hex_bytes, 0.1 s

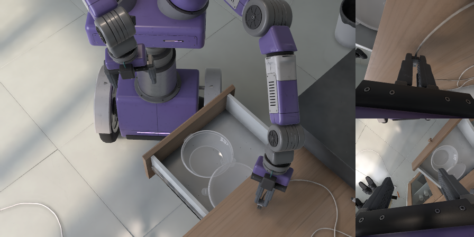R -140 1020 697, 7 99 7, 99 -8 6, 90. L 198 1249 454, -17 91 -38, 90 -1 -43, 14. Camera 1410, -2 87 49, 100 3 0

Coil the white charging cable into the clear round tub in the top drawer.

81183A84673C8567065C97B27D375B8167A8800FF3
